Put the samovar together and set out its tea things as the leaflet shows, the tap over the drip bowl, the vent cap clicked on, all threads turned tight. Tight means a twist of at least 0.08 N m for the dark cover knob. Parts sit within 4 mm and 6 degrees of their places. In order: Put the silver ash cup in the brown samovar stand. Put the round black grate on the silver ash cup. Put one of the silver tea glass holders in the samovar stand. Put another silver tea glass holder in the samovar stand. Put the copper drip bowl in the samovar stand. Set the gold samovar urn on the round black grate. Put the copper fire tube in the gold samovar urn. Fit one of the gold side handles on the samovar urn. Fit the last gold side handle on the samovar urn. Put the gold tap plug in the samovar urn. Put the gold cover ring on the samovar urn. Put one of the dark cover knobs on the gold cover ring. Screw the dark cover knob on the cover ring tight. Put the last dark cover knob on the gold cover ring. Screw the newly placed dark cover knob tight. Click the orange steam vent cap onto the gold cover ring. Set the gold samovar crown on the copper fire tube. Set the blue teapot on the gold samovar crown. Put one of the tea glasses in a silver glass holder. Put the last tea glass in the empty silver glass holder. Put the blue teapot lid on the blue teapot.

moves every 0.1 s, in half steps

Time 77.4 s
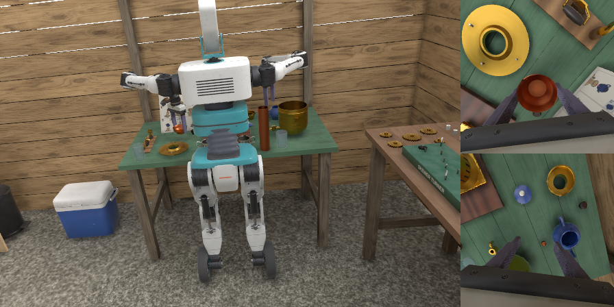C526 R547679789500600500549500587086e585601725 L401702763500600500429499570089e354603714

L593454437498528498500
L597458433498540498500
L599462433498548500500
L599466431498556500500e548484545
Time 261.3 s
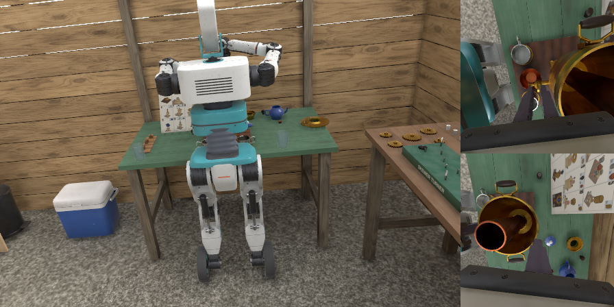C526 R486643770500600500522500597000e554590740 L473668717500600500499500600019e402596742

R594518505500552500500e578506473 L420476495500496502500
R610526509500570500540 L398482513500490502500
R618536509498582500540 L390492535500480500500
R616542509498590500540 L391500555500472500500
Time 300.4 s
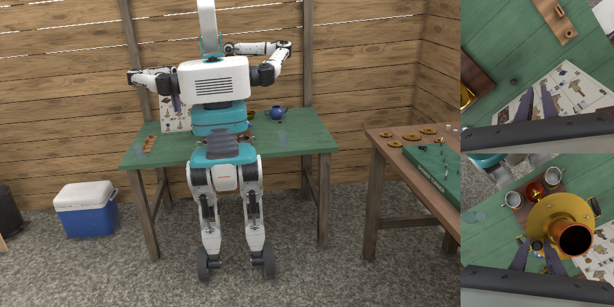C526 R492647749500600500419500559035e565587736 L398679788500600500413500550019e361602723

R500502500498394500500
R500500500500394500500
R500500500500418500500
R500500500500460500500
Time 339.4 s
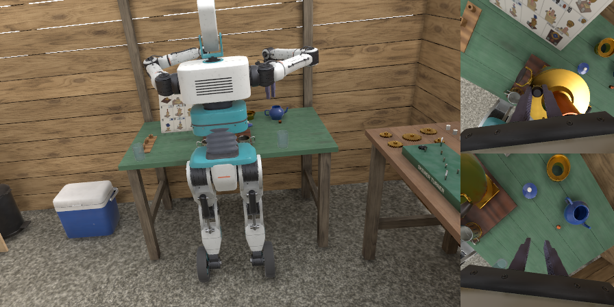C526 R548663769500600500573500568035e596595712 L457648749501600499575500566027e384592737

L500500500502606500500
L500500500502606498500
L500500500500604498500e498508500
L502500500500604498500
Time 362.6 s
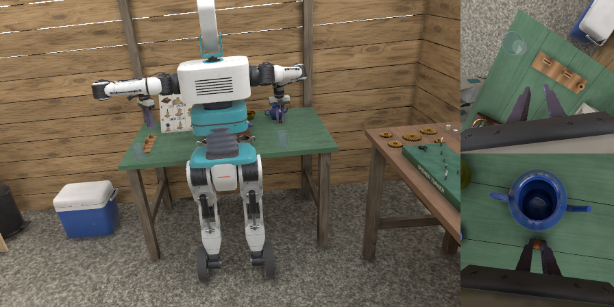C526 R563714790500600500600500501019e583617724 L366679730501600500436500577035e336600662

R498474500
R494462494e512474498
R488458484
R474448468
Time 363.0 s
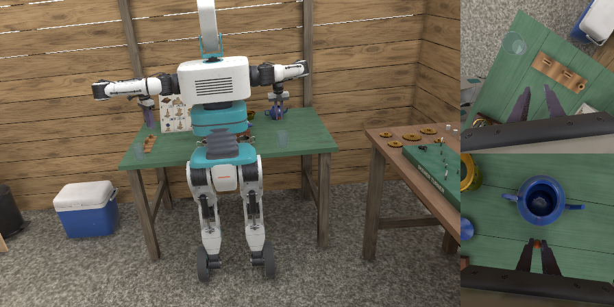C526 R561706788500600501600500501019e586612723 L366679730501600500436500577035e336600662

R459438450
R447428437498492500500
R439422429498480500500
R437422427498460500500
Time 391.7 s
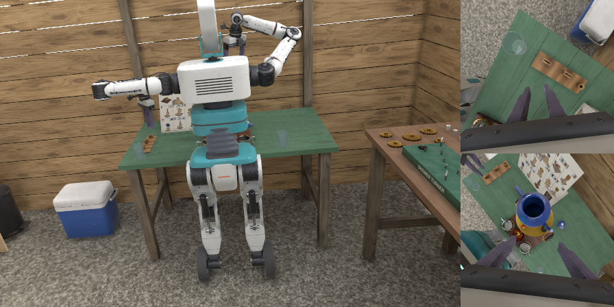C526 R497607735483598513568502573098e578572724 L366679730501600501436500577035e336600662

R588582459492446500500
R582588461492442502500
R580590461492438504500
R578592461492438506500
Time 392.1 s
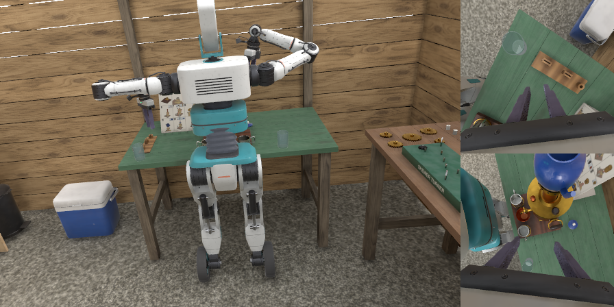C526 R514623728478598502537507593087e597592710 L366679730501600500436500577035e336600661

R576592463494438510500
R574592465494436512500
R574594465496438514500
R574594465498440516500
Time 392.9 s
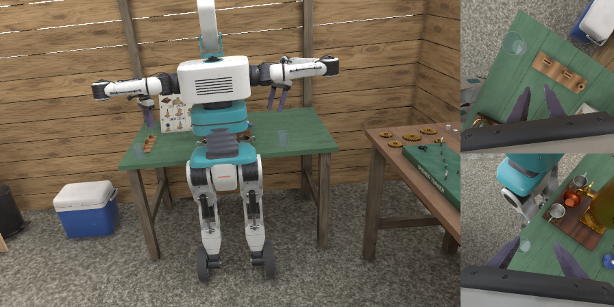C526 R546664713467590472450509586087e611600669 L366679730501600500436500577035e336600661

R568580471502464514500
R556566475502474510500
R540546484502484506500
R524528490502492502500
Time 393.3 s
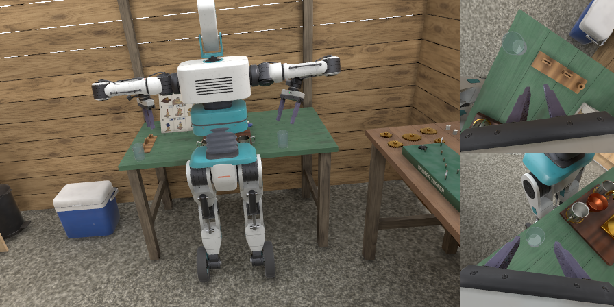C526 R561681707465587464430501571087e611598665 L366679730501600500436500577035e336600661

R512514496500496500500
hold
hold
hold
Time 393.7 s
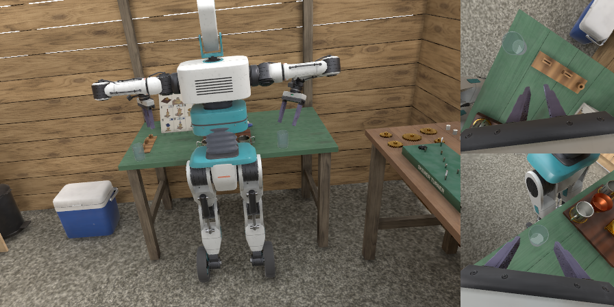C526 R562683706465586464428501570087e611598665 L366679730501600500436500577035e336600662

R494504498
R490512494502500500500
R484526488
R482536484
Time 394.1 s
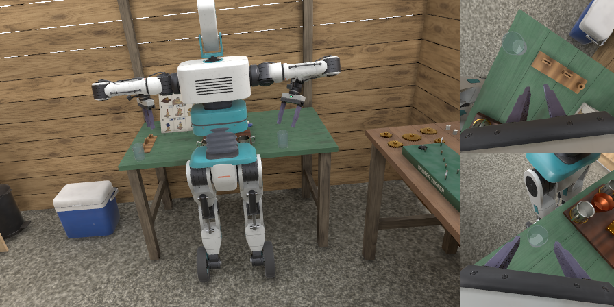C526 R560686705465587464428500570087e611598665 L366679730501600500436500577035e336600662

R482542482
R482544484
R482544482
R484540484
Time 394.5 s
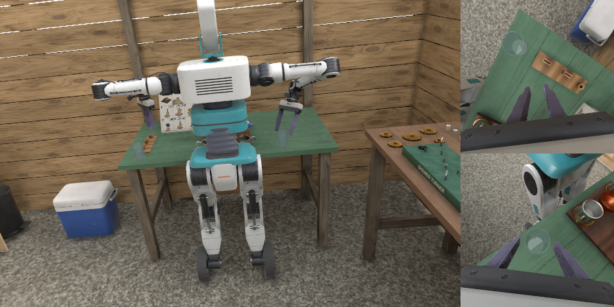C526 R556696701465587464428500570087e611600667 L366679730501600500436500577035e336600662

R488530488
R492520492
hold
hold
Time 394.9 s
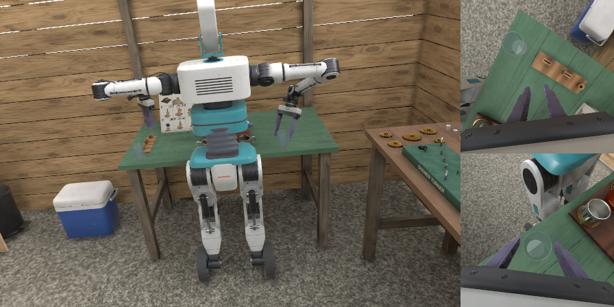C526 R554700699465587464428500570087e611602669 L366679730501600500436500577035e336600662

hold
R500500500500502500471
hold
R500500500500500500500
hold
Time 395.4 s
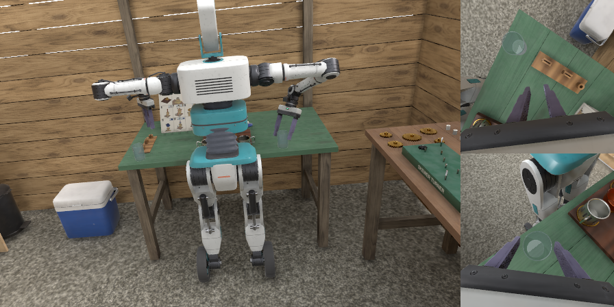C526 R554700699465587465429500570087e611602668 L366679730501600500436500577035e336600662

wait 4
R500500500500500500494
hold
hold
R500490500
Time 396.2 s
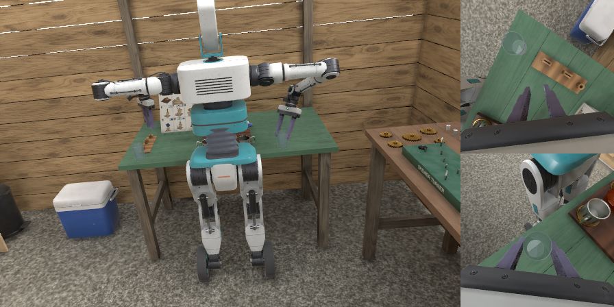C526 R554700699465587465429500570063e611602669 L366679730501600500436500577035e336600662

R500478500
R494468502
R482462504
R460458508
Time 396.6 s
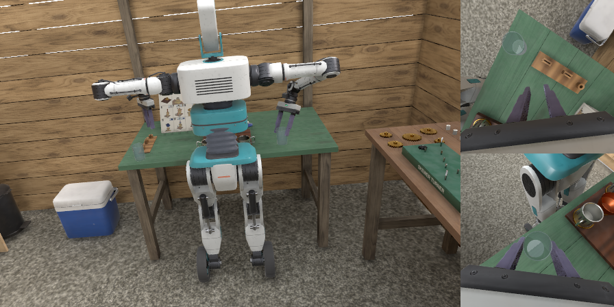C526 R553695699465587465429500570063e611600667 L366679730501600500436500577035e336600662

R438456515
R418450521
R404446525
R396450527e489534582
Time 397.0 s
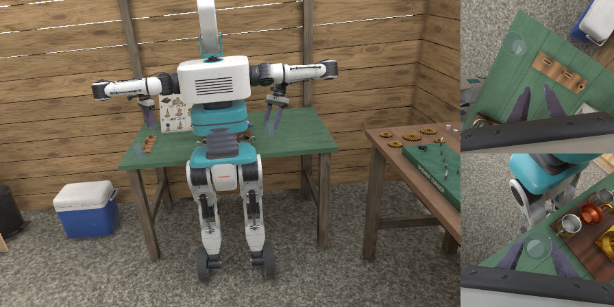C526 R539685703466587465429501570063e611606676 L366679730500600500436500577035e336600662

R394458525
R390470519
R390486509
R402504499
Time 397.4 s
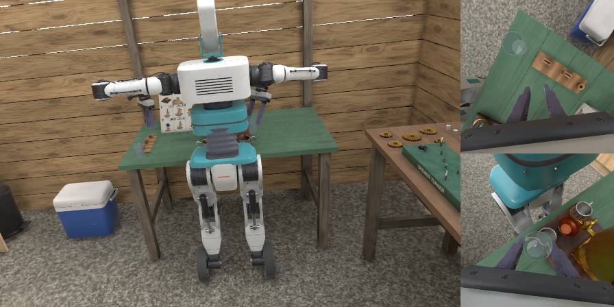C526 R512677707466587464428501570063e603614699 L366679730500600500436500577035e336600662

R422516489
R448518487
R470512490
R488506494
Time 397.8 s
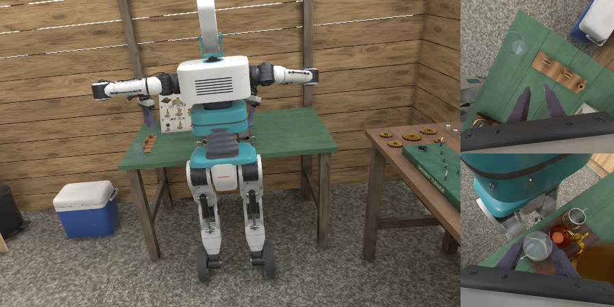C526 R500680705465587464429500570063e596620708 L366679730500600500436500577035e336600662

hold
hold
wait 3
R500502502
R502506502502500498500
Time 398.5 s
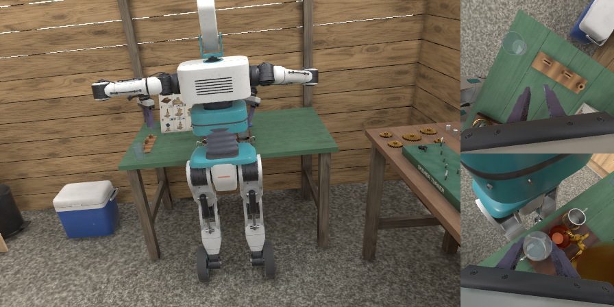C526 R500681704465587465429500570063e596621709 L366679730501600500436500577035e336600661

R502510500
R500510500502500498500
R500510500
R500510500
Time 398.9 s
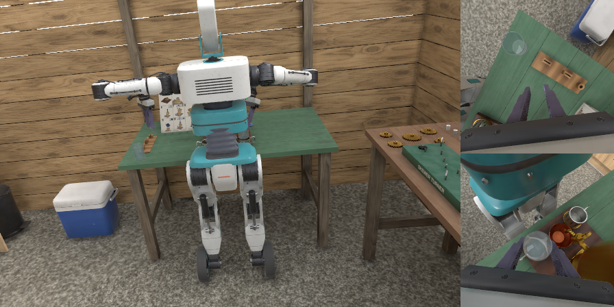C526 R500683705466588466429500570063e595621709 L366679730501600500436500577035e336600661

R500512500
R500510500
R500510500
R500510500
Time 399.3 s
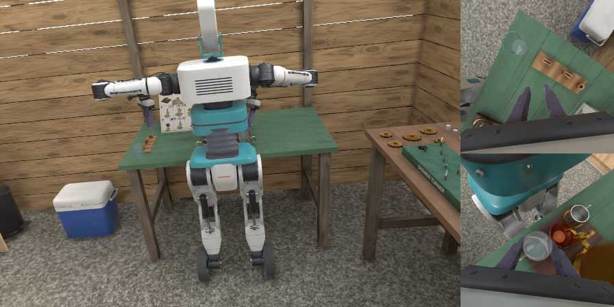C526 R500685705466588466429500570063e595622708 L366679730501600500436500577035e336600661

R500510500
R500510500
R500510500
R500510500
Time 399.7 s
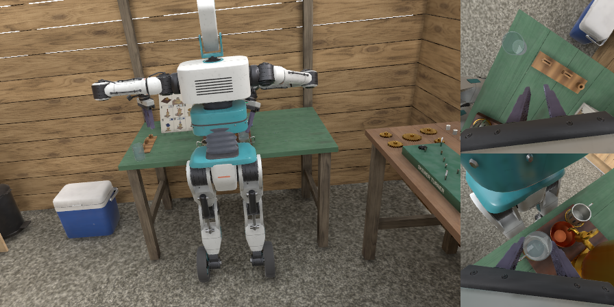C526 R500688705466588466429500570063e595623708 L366679730501600500436500577035e336600661

R500508500
R500508500
R500510500
R500510500
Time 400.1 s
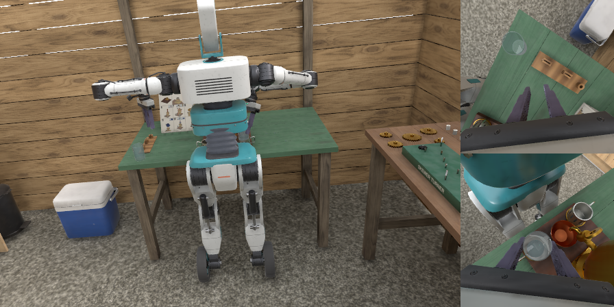C526 R500690704466588466429500570063e595624708 L366679730501600500436500577035e336600661

R500510500
R500510500
R500510500
R500510500
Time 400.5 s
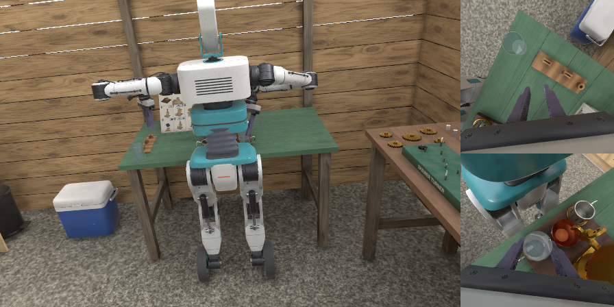C526 R500692704466588466429500570063e594625708 L366679730501600500436500577035e336600661

R500510500
R500510500
R500508500
hold
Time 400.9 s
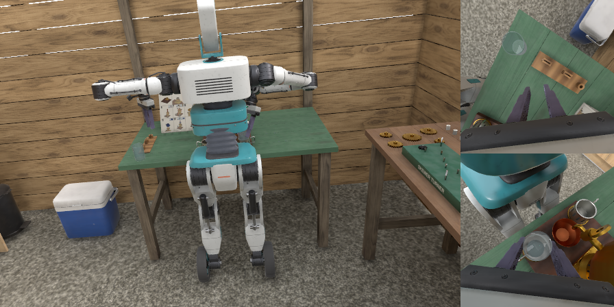C526 R500694704466588466429500570063e594626707 L366679730501600500436500577035e336600661

hold
R500500500500500500500
hold
hold
hold
R500500500500500500513
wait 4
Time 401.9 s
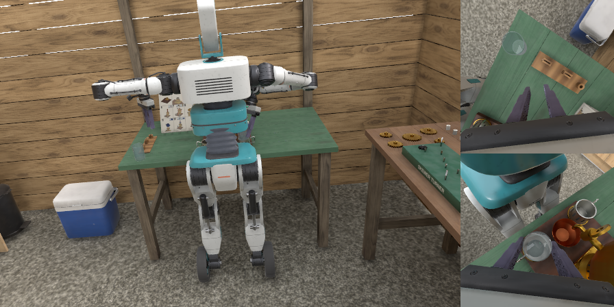C526 R500694705466587465429500570069e594626707 L366679730501600500436500577035e336600661

hold
hold
hold
R504490504 L492502488498494502516
R510476510 L484504470494484504540
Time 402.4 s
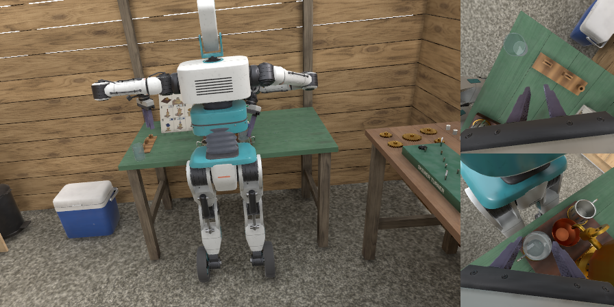C526 R500693705466587465429500570076e595626707 L364680728499600499434500575035e336600661

R518456518 L467508442486462506540
R524442524 L453510418478444510540
R526452526 L447512409474434514537
R530472528500500498500 L449510413476436516500
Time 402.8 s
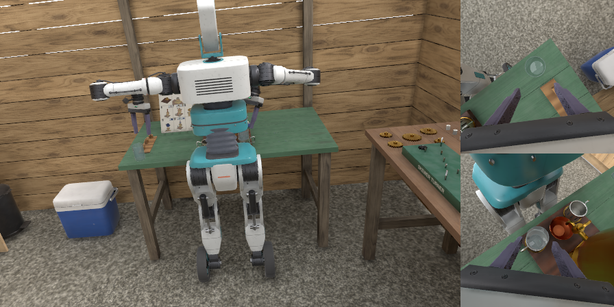C526 R505683710466588466429500570076e598620706 L355682711495598482409503541086e336598654

R546494544 L461508434482456512500
R565508559502504494500 L474504460490478508500
R585520575508518480500 L488502482496490504500
R599530587514534466500
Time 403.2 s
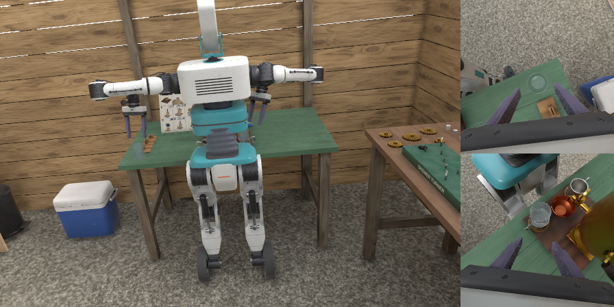C526 R521685725472592472436504577076e601616702 L350683703494597475403500524086e337597649

R605532591522546458500
R605532589526548456500
R593530581526544462500
R577526569522534472500
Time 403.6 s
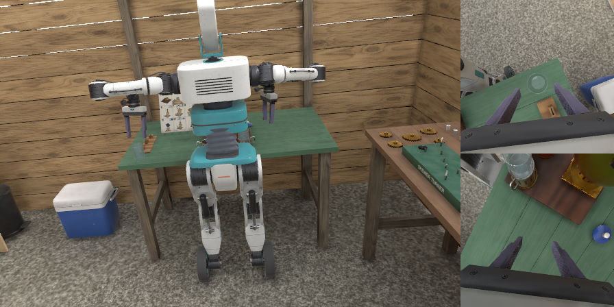C526 R542692743494600494466503594076e603614699 L350683703494597475403500525086e337597650

R555518547514520484500e502494498
R532510530508510492500
R514504514
R502502504502502498500
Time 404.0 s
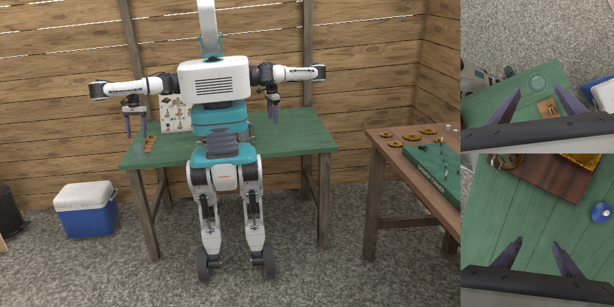C526 R548693749500600500473500596076e603614699 L350683703494597475403500525086e337596650

hold
hold
L500506498
L500514496
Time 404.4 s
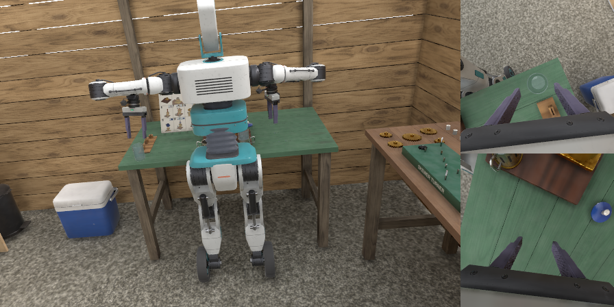C526 R548693749500600500474500596076e603614699 L350684703494597475403500525086e337596650

L498528494e500506502
L498540490e498508500
L496544488
L496546490
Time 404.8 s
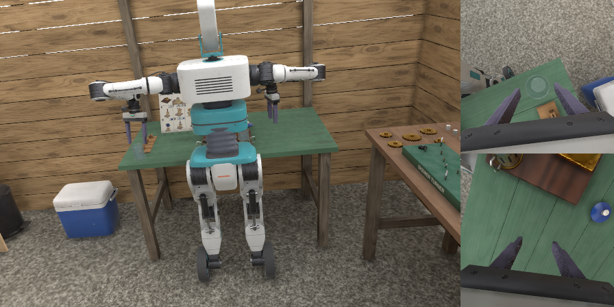C526 R548693749500600500474500596076e603613699 L349692700494597475403500525086e337597650

L498548488
L498542490
L498530492
L498518494
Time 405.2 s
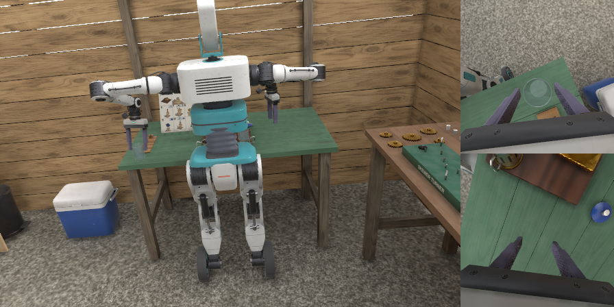C526 R548694749500600500473500596076e603613699 L349700699494597475403500525086e337597652

L500510498
L500504500
hold
L500498500500502500472
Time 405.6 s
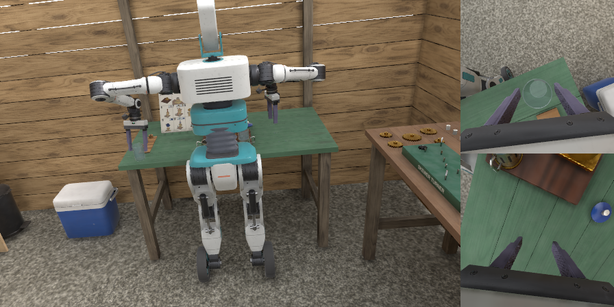C526 R548693749500600500473500596076e603613699 L349701698494597475403500525086e337597653

hold
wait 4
L500500500500500500494
hold
hold
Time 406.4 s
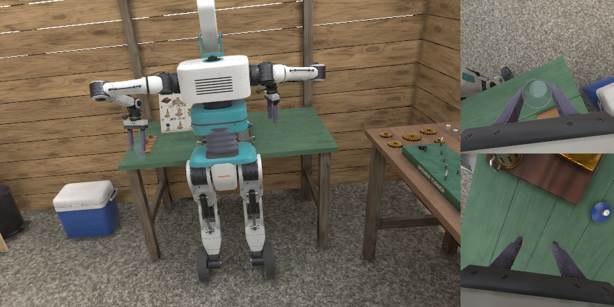C526 R548693749500600500473500596076e603613699 L349701698494597475403500526063e337597653

L500488500
L502474500
L510466504
L520464510
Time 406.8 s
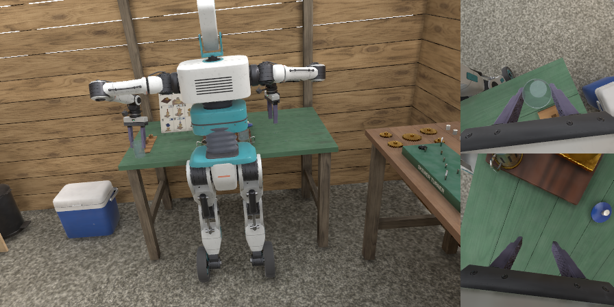C526 R548693749500600500473500596076e603613699 L350696699494597476403500526063e337597651

L546464524
L574462535
L594462541
L608460541
